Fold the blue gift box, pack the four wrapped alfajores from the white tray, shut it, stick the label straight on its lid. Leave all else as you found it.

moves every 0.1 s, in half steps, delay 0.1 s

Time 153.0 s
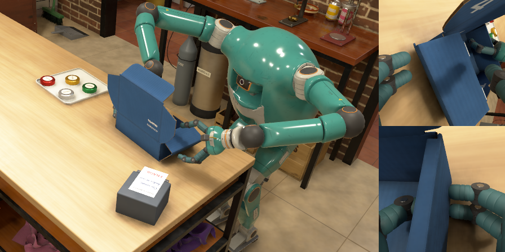C533 R475722587463567435421514559012t500485629i512514631m488514630e483657694 L529703541421549536491431572083t500557645i512457645m488457645e646660533

Lt500493500
Lt500492500i500505493m500505493
L494508498502502501500t500487494i500512486m500512486
L490514498t500487490i500511487m500511487
Rm500499500 L490518498504502501500t500489488i500510492m500510492
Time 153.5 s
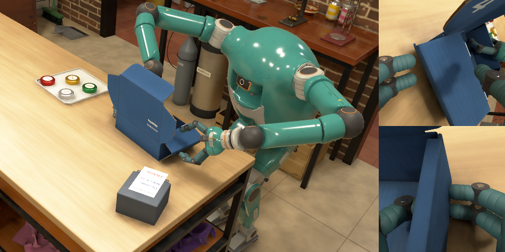C533 R475722587463567435421514559012t500485629i512514631m488514630e483657694 L528704541421548537492431572059t500543642i512467636m488467635e646661533

L490516498t500489489i500502497m500502497
L490516498t500492493i500503499m500503499
L488516498502500501500t500494497m500502500e490504498
L491516497t500500503m500501500
L491516497501502503500t500503504i500504499m500504499
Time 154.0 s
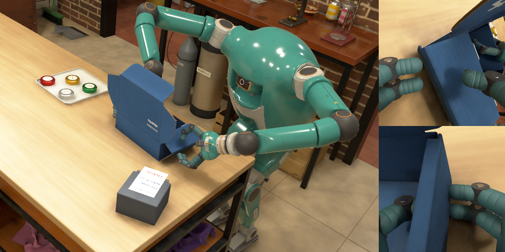C533 R475722587463567435421514559012t500485629i512514631m488514630e483657694 L526708541421547539493429570039t500529629i512473631m488473631e643663532

L490516498503502503500t500498499i500501500m500501500
L490516498
Rm500499501 L490516498502502501500
L490514498502502501500
L492508497
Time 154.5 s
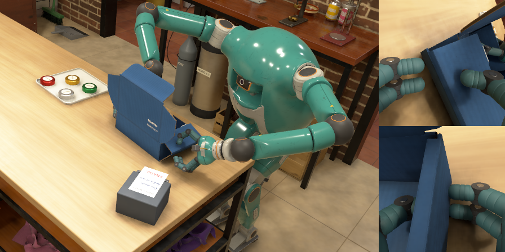C533 R475722587463567435421514559012t500485629i512514631m488514631e483657694 L524711541421544541496428569036t500528629i512475631m488475630e640667532

hold
hold
L497504501
L490504509501498498500
L481504517499498497500
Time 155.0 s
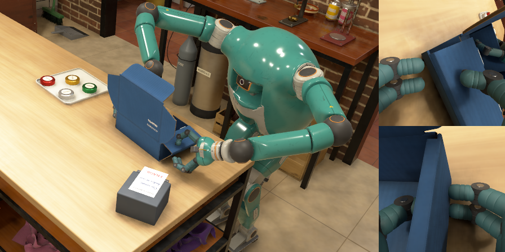C533 R475722587463567436421514559012t500485629i512514631m488514631e483657694 L523712541420544541495428569036t500527629i512474631m488475630e639668532

L481498518
L482494515
L482490515t500499501
L482486515t500499501
L484486515
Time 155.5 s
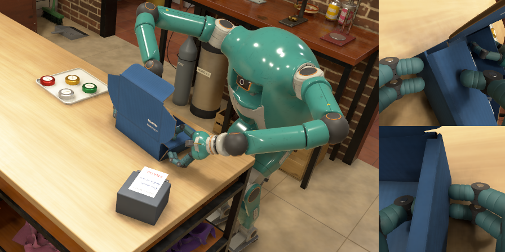C533 R475722587463567436421514559012t500485629i512514631m488514631e483657694 L518709546421545540494428569036t500527630i512474631m488475630e635666532

L482490515
L481494517
Ri500499499m500501500 L481496517499498497500
Rm500501500 L487504512491492490500
Rm500501500 L493510508483486483500
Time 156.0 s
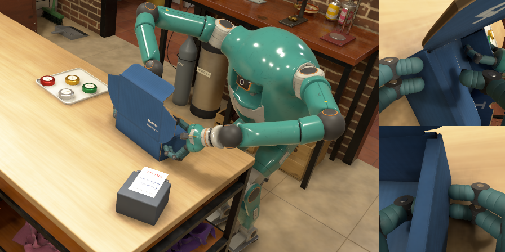C533 R475722587463567435421514559012t500485629i512514630m488514630e482657694 L514708550421549537490430571036t500527630i512474631m488474630e632661532

Rm500500501 L496508505488490487500
hold
Rm500499500
Ri500499500 L497504501500500500500i500501500
Lm500500501
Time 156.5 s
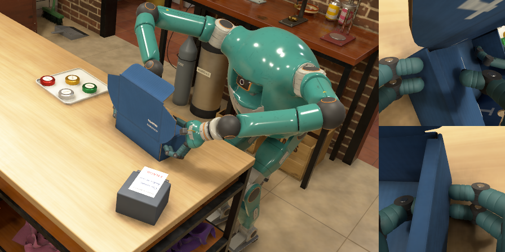C533 R475722587463567435421514559012t500485629i512514630m488514630e482657694 L514708550422555530483435574036t500527630i512474631m488474630e630655533

hold
L497506501499498497500t500496500
L497510503491492490500t500495500
L496514505483486481500i500499500
L498518506478482477500t500502500i500501500m500501500
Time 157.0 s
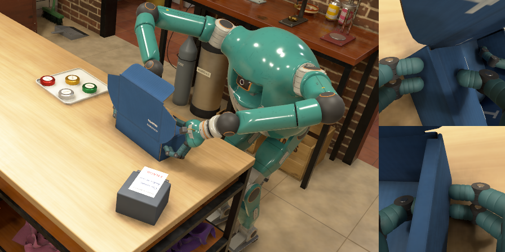C533 R475722587463567435421514559012t500485629i512514630m488514630e482657695 L514710550423560524477440576032t500523630i512474631m488473631e628651534

Ri500498500 L501522504478480477500t500500499i500504499m500504499e426380565
L502518501481484482500e431400568
Rm500499501 L503514497486488486500t500498498i500503499m500503499e441428562
L506512496490490488500t500498499e457452548
L503510497490490488500t500497499m500502499e469470533
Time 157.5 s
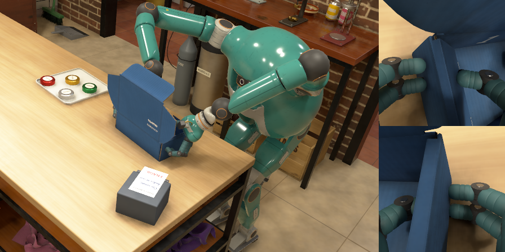C533 R475722587463567435421514559012t500485629i512514631m488514631e483657694 L515714551432573504458457580030t500523629i512476630m488477630e612625549

L503514499488490487500i500502499e475486523
L501516498482484485500t500497499i500503499m500503499e480502510
L501516498476482483500t500496499i500503500e483512500
Ri500499499 L501512496474480484500t500496499i500503500m500503500e479516499
L503512497475480482500t500496499i500503500m500503500e471516504
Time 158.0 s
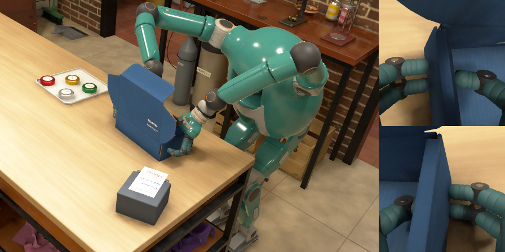C533 R475722587463567436421514559012t500485629i512514631m488514631e483657694 L516717551445581480442479578023t500520628i512480629m488480629e605623554

L501510498479480482500t500496499i500504499m500503499e464514512
L501510498485484484500t500495499i500504499m500504499e467510514
Lt500495499i500504499m500504499e483506507
Rm500501500 L501502496497498497500t500495498i500504499m500504499
Lt500495498i500504499m500504499
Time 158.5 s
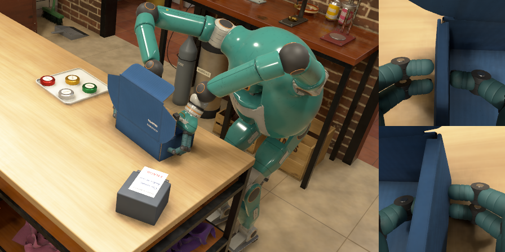C533 R475722587463567436421513559012t500485629i512514630m488514631e483657694 L517719550457583465432495573013t500515627i512485628m488485628e599625556

L499502497t500494498i500504499m500504499
R498502499500500500500 L498502499t500494498i500504499m500504499
Lt500494498i500505499m500505499
Ri500499500m500500501 Lt500494498i500506499m500505499
Ri500500501 Lt500493498m500506499
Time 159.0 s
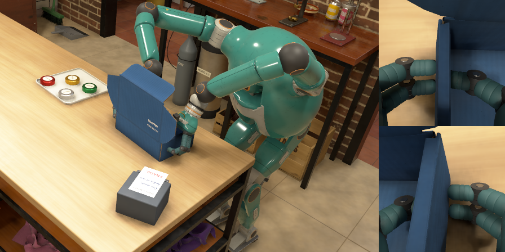C533 R475722587464568436421514559012t500485629i512513630m488514630e483656694 L517719550457583464432496573006t500511627i512488628m488488628e599625556

Ri500501500 Lt500492497i500507498m500507498
Lt500492496i500508497m500508497
Lt500491495i500509496m500509496
R501504498 Lt500490494i500510496m500510496
R501514498499502504500m500500499 L499500502e502506494
R503520499498502506500 L499500502500500500500i500511495e503510491
